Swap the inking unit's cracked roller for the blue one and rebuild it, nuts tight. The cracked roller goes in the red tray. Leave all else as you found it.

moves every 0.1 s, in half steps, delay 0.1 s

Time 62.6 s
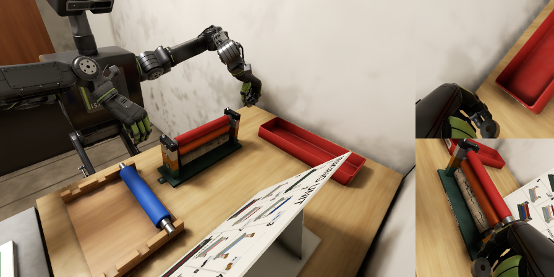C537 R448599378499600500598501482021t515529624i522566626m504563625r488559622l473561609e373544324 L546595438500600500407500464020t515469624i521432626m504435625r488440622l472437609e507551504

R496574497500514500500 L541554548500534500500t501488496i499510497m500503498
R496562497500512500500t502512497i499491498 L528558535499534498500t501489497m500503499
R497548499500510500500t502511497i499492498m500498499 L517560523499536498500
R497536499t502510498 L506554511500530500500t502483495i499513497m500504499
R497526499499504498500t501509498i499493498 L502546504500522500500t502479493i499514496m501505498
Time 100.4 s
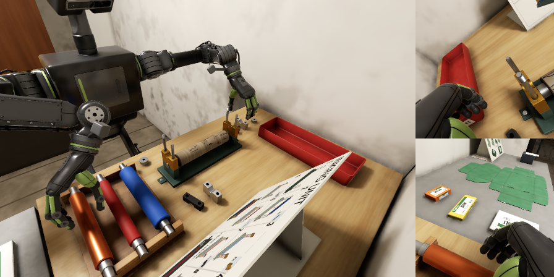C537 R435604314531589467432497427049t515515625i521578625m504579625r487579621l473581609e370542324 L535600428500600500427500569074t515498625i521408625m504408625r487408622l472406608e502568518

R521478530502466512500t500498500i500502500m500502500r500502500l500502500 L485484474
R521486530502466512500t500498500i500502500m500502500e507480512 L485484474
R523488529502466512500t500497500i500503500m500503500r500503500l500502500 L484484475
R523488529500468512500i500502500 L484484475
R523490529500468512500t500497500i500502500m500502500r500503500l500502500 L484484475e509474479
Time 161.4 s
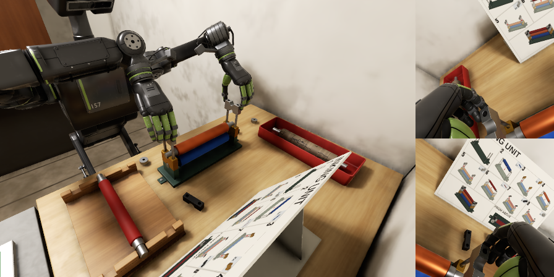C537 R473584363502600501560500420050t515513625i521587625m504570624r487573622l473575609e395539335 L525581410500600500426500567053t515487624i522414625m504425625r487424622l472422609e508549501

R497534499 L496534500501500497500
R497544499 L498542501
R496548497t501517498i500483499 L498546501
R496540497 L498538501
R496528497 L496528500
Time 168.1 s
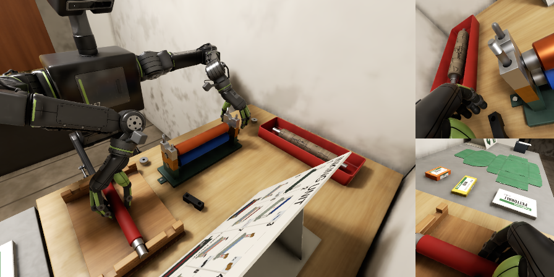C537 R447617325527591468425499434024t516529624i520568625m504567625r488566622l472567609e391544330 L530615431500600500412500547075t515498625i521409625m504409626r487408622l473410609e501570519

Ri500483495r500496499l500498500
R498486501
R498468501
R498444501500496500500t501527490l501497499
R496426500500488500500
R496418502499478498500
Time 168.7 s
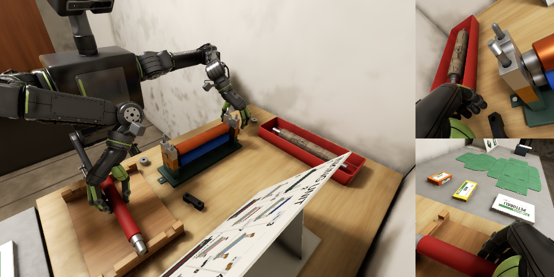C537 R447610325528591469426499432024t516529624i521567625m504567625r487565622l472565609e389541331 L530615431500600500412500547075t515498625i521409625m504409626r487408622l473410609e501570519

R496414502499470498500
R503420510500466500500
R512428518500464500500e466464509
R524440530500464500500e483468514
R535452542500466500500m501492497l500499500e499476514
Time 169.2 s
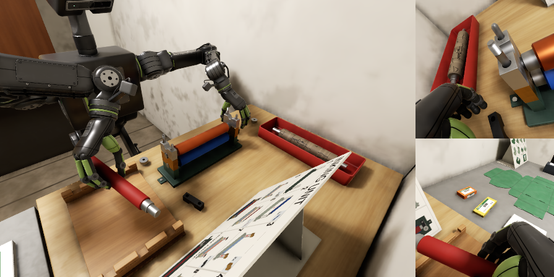C537 R451588329537591479452499412023t516528624i521567625m504567625r487565622l472565609e377529333 L530615431500600500412500547075t515498625i521409625m504409626r487408622l473410609e501570519

R544464555499466498500e516484516
R552474565501464497500e529488519
R557478569500464500500e535490522
R557480569500466500500e539492524
R558480571501466497500e539494524
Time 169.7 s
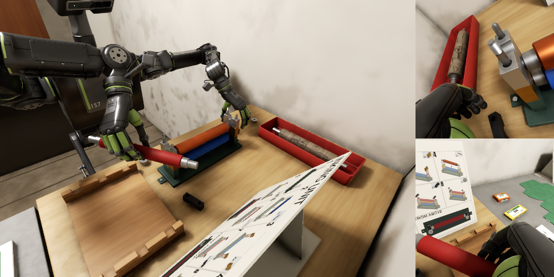C537 R464582345541591491479499402024t516528624i521567625m504567625r487565622l472565609e383527337 L530615431500600500412500547075t515498625i521409625m504409626r487408622l473410609e501570519

R558480571501466497500e539494524
R558480571499464498500t500528489
R558480571499464498500
R558480571500464500500
R559480573502464499500
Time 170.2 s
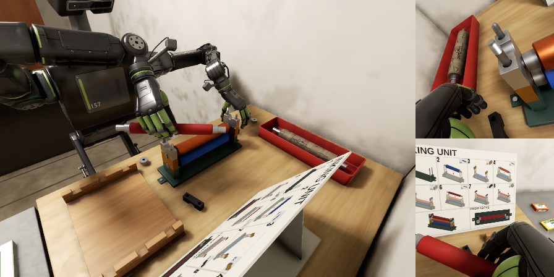C537 R482578367542591506515499401024t516528624i521567625m504567625r487565622l472566609e396526345 L530615431500600500412500547075t515498625i521409625m504409626r487408622l473410609e501570519

R558480571501466497500
R557480569499466498500
R550486561499466498500
R540498548501466497500
R526512531501466497500
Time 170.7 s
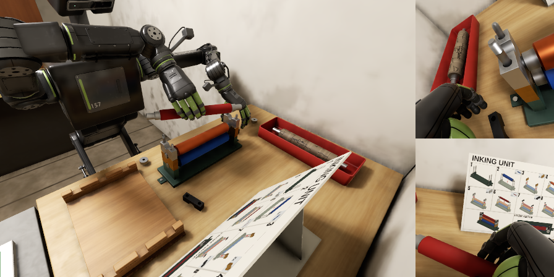C537 R496575383539590518543499410023t515529624i521567625m504567625r487565621l472565609e404528350 L530615431500600500412500547075t515498625i521409625m504409626r487408622l473410609e501570519

R514524517499464498500
R507532508500468500500
R501536502502476499500
R498526501502484499500
R497510499
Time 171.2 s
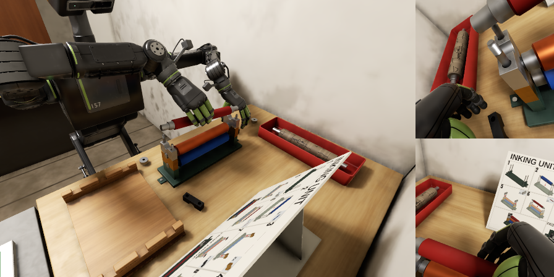C537 R500584388533590528566500425023t515529624i522567625m504567625r487565621l472565609e406535346 L530615431500600500412500547075t515498625i521409625m504409626r487408622l473410609e501570519

hold
hold
R496504497502498495500
R494516494506494490500
R493522492509494488500
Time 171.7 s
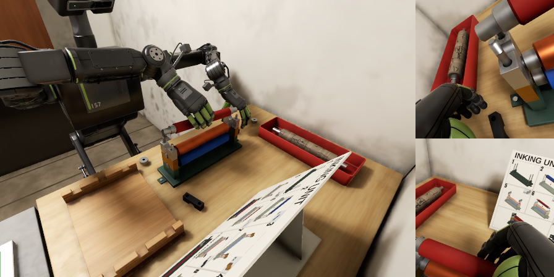C537 R500586387535589530568499427023t515529624i522567625m504567625r487565621l472565609e405537344 L530615431500600500412500547075t515498625i521409625m504409626r487408622l473410609e501570519

R494520494508494489500
R496516497e497512490
R496516500e502504499
R496516502502500499500
R496516502
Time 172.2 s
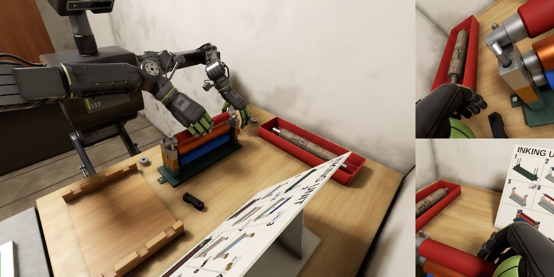C537 R499593387538585536570498429023t514529624i522567625m504567625r487565621l472565609e403543339 L530615431500600500412500547075t515498625i521409625m504409626r487408622l473410609e501570519

R497514499500500500500
R496514497
hold
R497506499
hold
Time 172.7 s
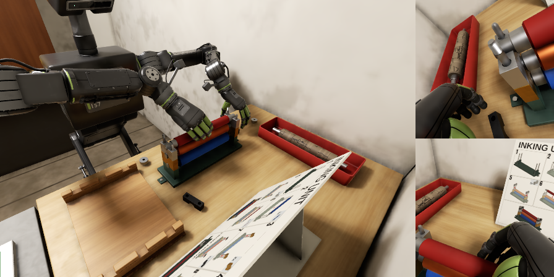C537 R499595387539585536570498429023t515529624i522567625m504567625r487564621l472565609e404544338 L530615431500600500412500547075t515498625i521409625m504409626r487408622l473410609e501570519

hold
Rt502524491i499485495m500493497r500499500 L499496498
R497508499t501518495i499489497m500495499 L499494498
Rt500506498i500496499m500498499 L499490498
Rt500499500i500501500m500501500r500501500l500501500 L497490499
Rt500497500i500503500m500503500r500504500l500504500 L497490499
R497504499t499499500i500502500m500502500r500502500l500503500 L498490501
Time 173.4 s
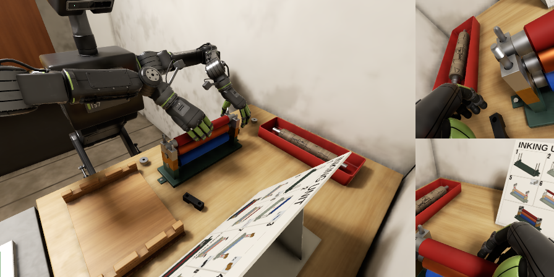C537 R499595387539585536570498429026t516527624i522568625m504567625r487564622l472565609e404544338 L530613431500600500412500547075t515498625i521409625m504409626r487408622l473410609e501570519

R497494499t499498500i500503500m500503500r500504500l500504500 L498490501
R497478499498500501500t500494500i500504500m500504500r500506500l500508500 L497488499
R498452492494498506500i500503500r500506500 L497486499
R497434486490496510500t500494500i499504500m500505500r500507500l500508500 L498486501
R493442467486496512500 L498490501
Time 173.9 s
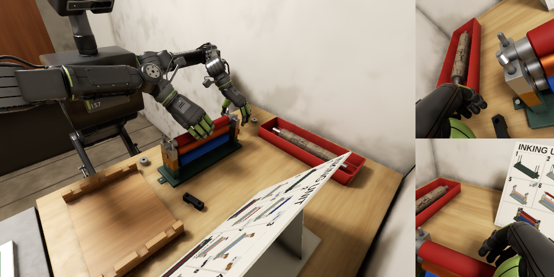C537 R499589385536587534571498430038t515521624i522574626m504573625r487573622l472575609e403539340 L530611431500600500412500547075t515498625i521409625m504409626r487408622l473410609e501569519

R491466446484496513500t500495500i500505500m500505500r500506500l500505500 L497494499
R490498423485496515500m500504500l500504500 L497500499
R488522408485496515500t500495500i500505500m500505500r500505500l500505500 L497506499
R489534401485496515500t500496500m500504500r500504500l500504500 L497508499
R488536399484496513500t500495500i500505500m500505500r500505500l500504500 L497508499
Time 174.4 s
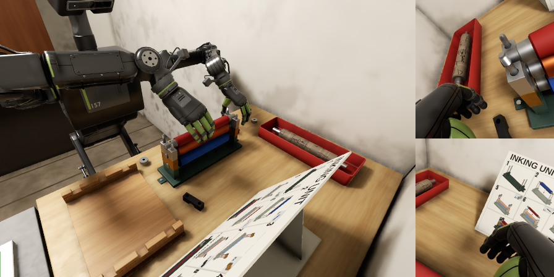C537 R497587367523595522574498433052t515514624i521581626m504581625r487581622l472583609e398539337 L530611431500600500412500547075t515498625i521409625m504409626r487408622l473410609e501569519

R487536402484496513500t500495500i500504500m500504500r500504500l501501500 L497508499
R486538405484496513500t500495500i500504500m500504500r500504500l500504500 L498506501
R489548417485496515500t500495500i500504500m500504500r500504500l500505500 L498504501
R490558432485496515500t500495500i500505500m500505500r500504500l500505499 L498504501
R494572456484494513500t500495500i500504500m500505500r500504500l500503499 L497504499
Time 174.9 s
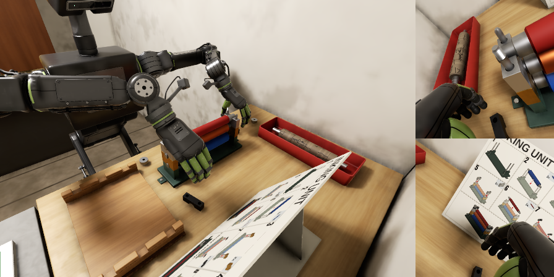C537 R494599342509599510577500436066t515507624i521587626m504587625r487588622l472590609e396546332 L530614431500600500412500547075t515498625i521409625m504409626r487408622l473410609e501570519

R495578475484496513500t500496500i500504500m500504500r500504500l500503499e523524505 L497502499
R499568489489498509500e523518508 L496502502
R499548498491498505500
R496524502
L497498499
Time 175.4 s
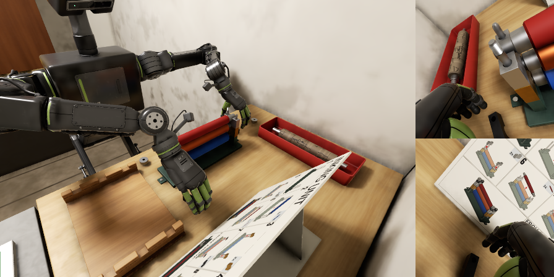C537 R493616336500600499579500439075t515502624i521592626m504592625r487592622l473594608e400551333 L530615431500600500412500547075t515498625i521409625m504409626r487408622l473410609e501570519

R497498499
hold
R498500501 L497500499
R496510502 L497510499
R495524503 L496522500500498500500
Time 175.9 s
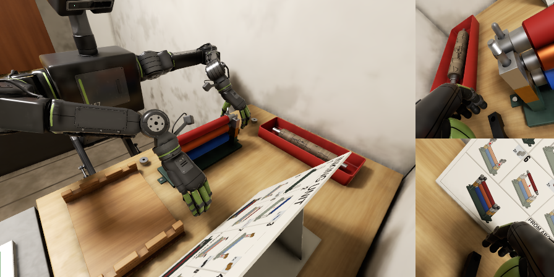C537 R493617336500600499579500439075t515502624i521592626m504592625r487592622l473594608e400551333 L530615431500600500412500547075t515498625i521409625m504409626r487408622l473410609e501570519

R494528501500502500500 L496528500
R496524500 L496524500
R497514499 L497512499
L498504501
hold
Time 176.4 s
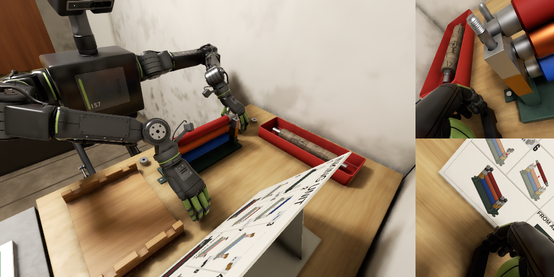C537 R493623337500600499579500438075t515502624i521592626m504592625r487592622l473594608e401554333 L530621431499600500411500546075t515498625i521409625m504409626r487408622l473410609e501571519

Rt500507500i500495500m500494500r500494500l500495502 Lt500495500i500506500m500506500r501505500l499504500
Rt500514500i500489500m500488500r500488500l500489502 Lt500489500i500512500m500512500r501511500l499511500
Rt500513500i500489500m500488500r500488500l500488501 L497496499i500512500m500512500r500511500
Rt500505500i500494500m500489500r500489500l500489500 Lt500490500i500511500m500511500r500511500l499506498
Rt501505500i499497500m500502500r500499500l500500499 Lt500496500i500502500m500499500r500503500l500498499
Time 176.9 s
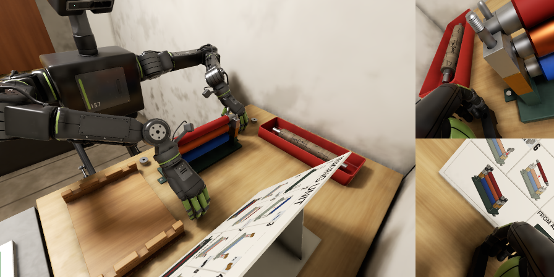C537 R493623337500600499579500438058t514510624i521585626m504581625r487581622l473583610e401554333 L530621431499600500411500546059t515492625i521416626m504419626r488418622l473421610e501571519

Rt502513499i499494499m500503499l500503500 Lt501488499i500505499m500498499l500497500
Rt502519498i499491499m500502499 Lt502481498i500509499m500499499
Rt501517498i500489499 Lt502484498
Rt501517498i500484499m500496500r500497500l500497500 Lt502482498i499517499m500505500r500504500l500504500
Ri500482499m500496500l500496500 Lr500505500l500505500
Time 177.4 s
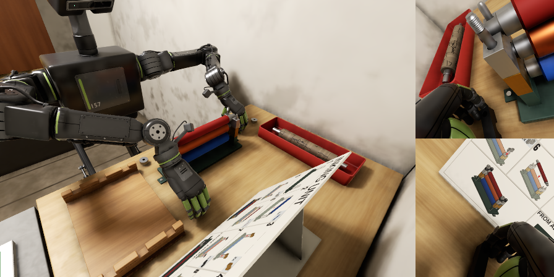C537 R493623337500600499579500438055t515514624i521588625m504580625r487580622l473583609e401554333 L530621431499600500411500546055t515488624i522414625m504422625r488421622l473419609e501571519

Li499518498m500504499
R498494501t502517498m500498500 L498494501
R498472501 L498476501
R498444501 L497452499
R496416500 L497426499
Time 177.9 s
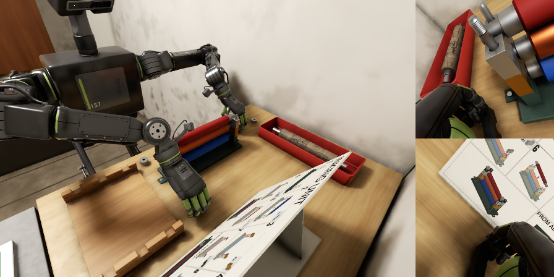C537 R493620337500600499579500438052t514514624i522587625m504576625r487577622l473579609e400551333 L530618431499600500411500546052t515488624i521415625m504427624r488426622l473424609e501570519

R496398500 L497410499
R493392504 L498404501
R489394513 L499404498
R476404531500506500500 L497404490500504500500
R460420552500510500500 L492410477502508499500
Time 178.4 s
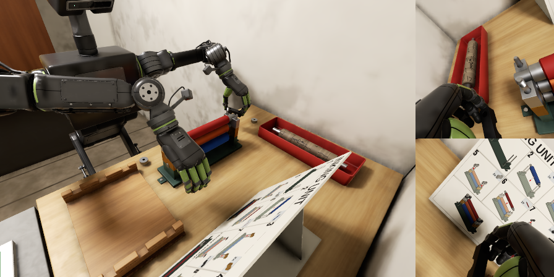C537 R492596338500600499578500438052t514514624i522587625m504576625r487577622l473579609e397541335 L530597431500600500411500546052t515488624i521415625m504427624r488426622l473424609e503566517

R446442568500512500500 L485428451502516499500
R438460578500516500500 L478448427499524498500e519444451
R437470580500522500500e486448528 L478462419499528498500e516446450
R443476575502526499500e493452533 L480468427499526498500e512456452
R459494555500520500500t503517497i498483499 L485488449498520501500
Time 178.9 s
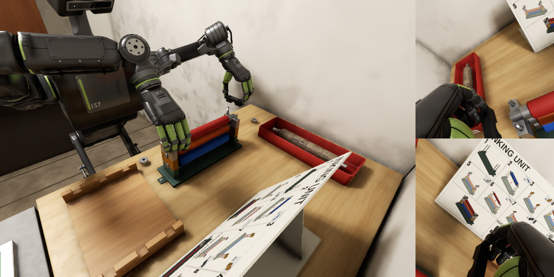C537 R479582355500600499569499428052t514514624i522587625m504576625r487577622l473579609e391528340 L527580417500600500420500560052t515488624i521415625m504427624r488426622l473424609e507553506

R476512531501512502500 L491508471498510501500
R491512512501506502500 L496510489500504500500
L496504497
R496500500 L496498500
hold
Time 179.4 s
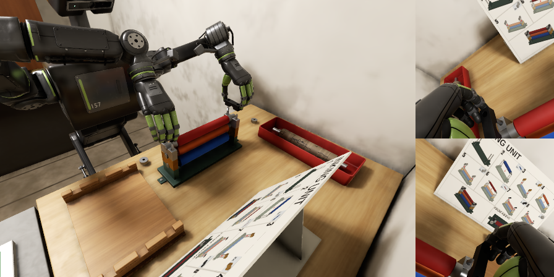C537 R473582363500600499561499421052t515514624i521587625m504576625r487577622l473579609e392524343 L525580409500600500427500568052t515488624i521415625m504427624r488426622l473424609e509550500

R496498500502500499500 Lt503482498
R494502501504500500500 L498500501496496502500
R492506502507500501500 L501504502497494504500
R494506501506500499500 L501508502
R496506500 L498508501
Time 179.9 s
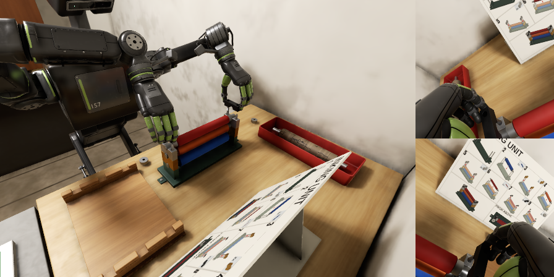C537 R472583364500600503561502421052t515514624i521587625m504576625r487577622l473579609e391525342 L525581410498600499425500566052t516488624i521415625m504427624r488426622l473424609e509551501

R496508502 L496508500
R498508501 L496506500
R498504501 L497504499
L497500499499500503500
hold
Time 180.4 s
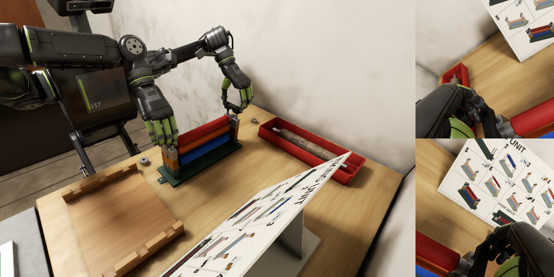C537 R472585364500600503561503421052t515514624i521588625m504576625r487577622l473579609e391526341 L525584410498600499425500566052t516488624i521415625m504427624r488426622l473424609e509552501

L498496501500500500500
R496498500
R497504499 L498502501498500501500
R497510499500502500500 L498508501
R497516499 L498514501
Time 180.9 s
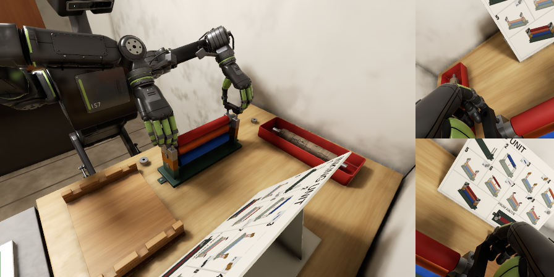C537 R472586364500600503561503420052t515514624i521588625m504576625r487577622l473579609e391526341 L525584410497600498425499566052t516488624i521415625m504427624r488426622l473424609e509552502

R496518497 L498518501
R496518497 L498520501
R496518500t501517498 L498518501
R496512500 L496510502
L496502502498500501500
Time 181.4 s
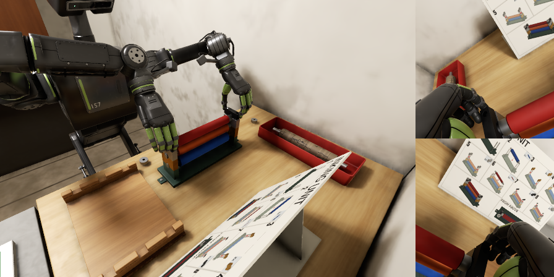C537 R472591364500600503560503420052t515514624i521588625m504576625r487577622l473579609e392528340 L526589410497600498425499566052t516488624i522415625m504427624r488426622l473424609e509554502

hold
hold
Rt501513499i500487500 L497498499t502487498i499513499
Rt500504500i500496500 Lt500495500i499504500
Rt500499500i500501500m500501500r500501500l500501500 Lt500501500i500499500m500499500r500499500l500499500
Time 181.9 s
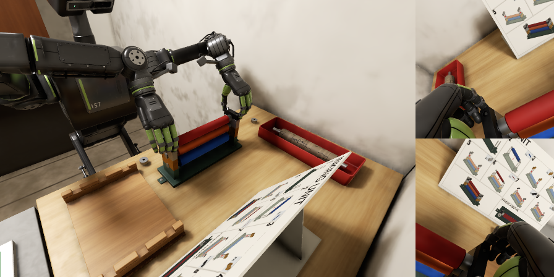C537 R472592364500600503560502420052t515514624i521588625m504576625r487577622l473579609e392528340 L525590410496600497425499566052t516488624i522415625m504427624r488426622l473424609e509555503

Rt500497500i499503500m500504500r500504500l500504500 Lt500503500i500497500m500496500r500496500l500496500
Rt500497500i499503500m500504500l500504500 Lt500503500i500497500m500496500r500495500
Rr500503500 Lm500497500r500497500l500497500
Rt500495500i500502500m500507500r500507500l500504500 Lt500504500i500497500m500491501r500490500l500492500
Ri500498500 Li499500500m500491501r500490500
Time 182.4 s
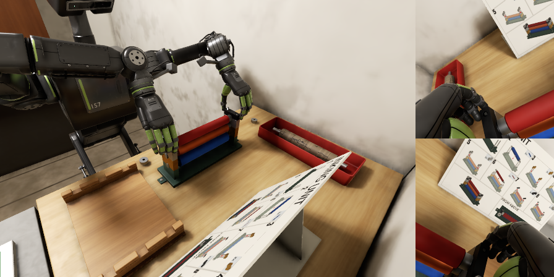C537 R472592363500600503560503420060t515511625i521591625m504579625r487581622l473583609e392528340 L525590410496600497425499566060t516492624i522411625m504423624r488421622l473420609e509555503

Ri500495501m500506501 Lt499502500i499502500m500493501
Rt500499500i500495500l500502500 Lt499500500
Rt500499500i500498500m500502500r500501500l500504500 L498494501m500498500
R498490501 L498480501m500499500
R496480502500498500500i500498500 L501462506502498499500t500499500i500501500m500501500r500502500l500499500
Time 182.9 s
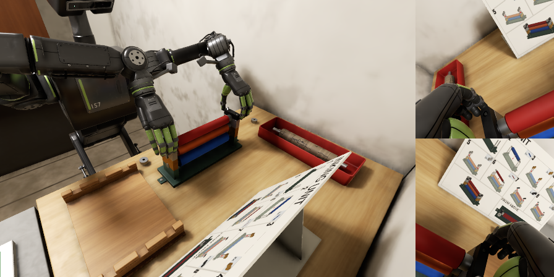C537 R472592363500600503560503420066t515506625i521588625m504587625r487587622l473589609e392528340 L526590410496600497425499566067t515494624i521412625m504413625r488412622l473412609e509555503

R496458500499496498500 L516450525502490499500t500494500i500503500m500502500
R492440502499492498500i500499500r501497500l499498500 L535450547502482499500t500496500i500504500m500503500r500504500l500502500
R475440514500486500500t500505500i500497500m500498500r501498500 L549468569502474499500t500495500e487514535
R455456527498480501500t501511500i500495500m500497500r500497500l499499499 L558488580502470499500i500504500m500504500r500504500l500504500e484522541
R438490537497478499500t500503500i500497500m500496500 L563500584502468499500t500495500m500501500e484530541
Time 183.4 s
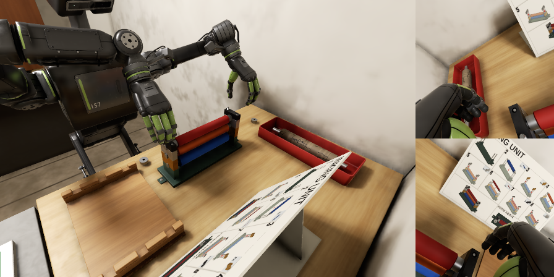C537 R470581365500600503565502424065t515507625i521587625m504587625r488586622l473584611e388525341 L533580419497600498418499557059t515490624i521416625m504415625r488415622l473414609e507555506

R428520540498480501500t500503500i500497500r500497500l499501498 L563502584503468496500i500504500m500504500r500504500l500504500e484528536
R426534541500480500500t499499500m500497500l499503498 L562502583503468496500i500502500m500501500e485528531
R428542540500478500500t500505499i500497500m500499500r500496500l500498498 L561508581504468498500t500492499i500505500m500503500r500505499l500504500
R444558531500474500500t500502500i500497500m500496500 L553532571504468498500t500499500i500501500m500501500
R461574521498472501500t500504500i500497500m500498500r500495500l500496500e496526480 L543558556504470498500t500494500i500504500m500503500r500503500l500503500
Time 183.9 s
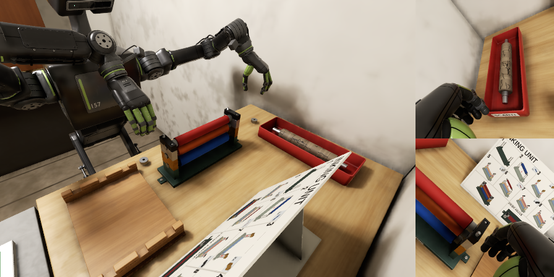C537 R451587376500600501580501440052t515515624i521581625m504583625r488581622l473583609e377526335 L551582444498600499404499527046t515482624i521422625m504420625r488422621l473420609e503564517

R481584511498472501500t500501500i500496500m500496500r500497500l500497500 L526584534502476499500t500501500m500505500
R495588503498472501500t500504500i500498500m500499500r500496500l500496500 L509596513501484497500t500497500m500501500r500502500
R499584498500474500500t500510499i500495500m500498500 L501598502501488497500t500491498i500505499m500502499
R498574496500478500500t500501500i500499500m500499500r500498500 L496590497502490499500t500499500i500501500m500501500l499501500
R497556499500484500500t500505499i500496500m500497500 L496568497500492500500t500495499i500503500m500503500
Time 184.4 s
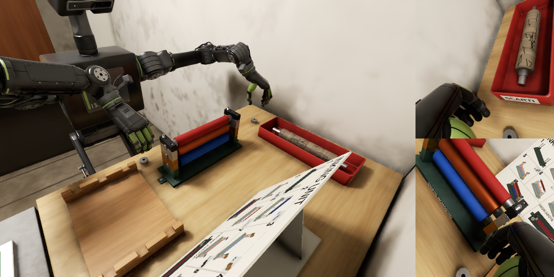C537 R448609378500600500593501462040t515522624i521575625m504579625r487576622l473578609e379538328 L557606450500600500400500509035t515476623i521427625m504423625r488425621l473422609e500571521

R497538499500490500500t500497500i500499500m500496500 L497546499499494498500t500505501i500499501l500501500
R497518499t500504500i500497500m500499500 L498520501
Rt500497500i500501500m500498500 L496504500
Rt500497500i500501500 Lt500502500
hold
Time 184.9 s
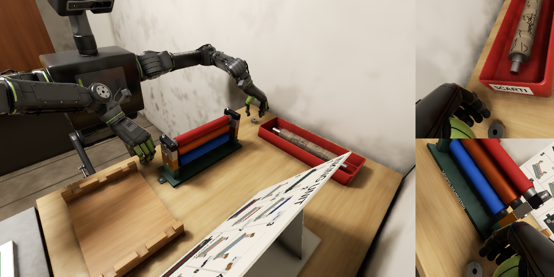C537 R448617378499600500595501468037t515523624i521573625m504576625r488575622l473578609e380542327 L556615450500600500400500506038t515480624i521426626m504426625r488425621l473423609e500572521

hold
hold
hold
R499498498
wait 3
R497512499 L500512500
R497526499 L500526500
